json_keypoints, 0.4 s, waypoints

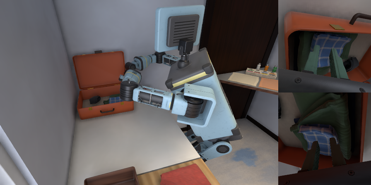R 606 -155 122, 28 36 -89, -79 -45 -43, 22. L 548 -54 121, 43 10 -90, 78 45 42, 22. Base. Camera 131 932 773, 25 -83 -50, -96 -27 -3
{"right": {"points": [572.6, -197.8, 228.5, 622.9, -145.7, 130.6, 589.8, -164.5, 112.6]}, "left": {"points": [497.2, -66.4, 228.5, 564.8, -44.7, 129.5, 532.0, -63.8, 111.8]}, "base": [0.0, 0.0, 0.000]}

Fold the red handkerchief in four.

{"right": {"points": [579.1, -157.0, 315.0, 618.1, -110.9, 209.2, 583.2, -130.6, 196.1]}, "left": {"points": [495.9, -13.3, 314.5, 553.2, 2.4, 208.1, 518.2, -17.9, 194.7]}}
